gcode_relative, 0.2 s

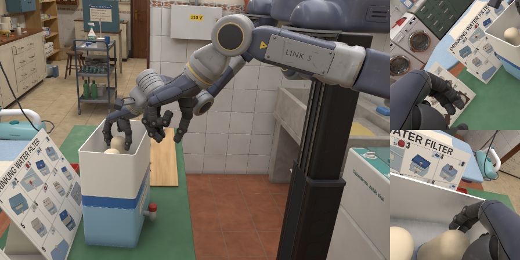R 532 -39 286, 0 -1 -100, 80 -61 0, 52, tips 15 13 124, 24 80 126, 6 80 125, -10 43 56, -22 42 51. L 391 326 470, 0 -1 -100, -94 35 0, 20, tips 15 -30 124, 24 -65 126, 6 -65 126, -10 -40 66, -21 -39 59. Base. Camera 418 972 740, -11 -92 -37, -99 10 6

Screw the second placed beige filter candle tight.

T1 G91 G1 X-0.1 Y0.4 Z-0.6 A0.1 B0.3 C22.3 S54.2
T1 M100 (ring) 0.1 -1.0 3.1
T1 M100 (little) 0.3 -1.2 2.5
T2 G91 G1 X0.0 Y0.0 Z0.0 A0.0 B0.0 C0.0 S19.9
